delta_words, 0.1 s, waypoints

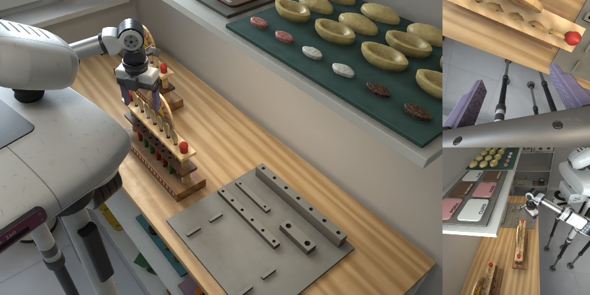R -231 756 983, 0 100 1, 95 0 -30, 84. Base. Camera 1101, 0 69 72, 100 0 0

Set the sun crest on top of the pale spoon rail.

R left 17 near 55 cw 26 open 26 B499500500
